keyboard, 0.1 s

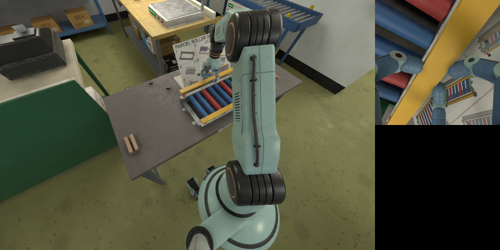R 144 546 654, -1 100 -1, -51 0 86, 30, tips 0 -27 133, 17 12 131, -17 12 131. Base. Head -31 60. Camera 645, 0 87 50, 100 0 0

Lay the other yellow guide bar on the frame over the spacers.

> x15
